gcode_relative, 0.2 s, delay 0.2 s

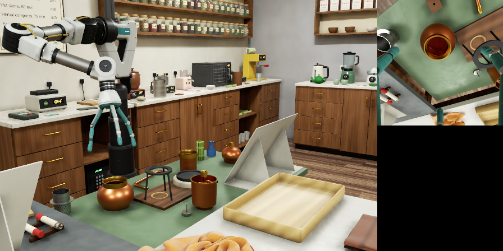R 489 -461 952, 28 -16 -95, 83 53 16, 175, tips 0 -96 200, 83 48 200, -83 48 200. Base. Camera 1516 -1332 1292, -60 77 -20, 79 61 -1

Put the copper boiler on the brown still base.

G91 G1 X-0.9 Y-2.1 Z-20.4 A0.0 B0.0 C-0.5 S164.4
M100 (thumb) 0.0 9.9 0.0
M100 (index) -8.8 -4.9 -0.1
M100 (middle) 8.9 -4.9 -0.1
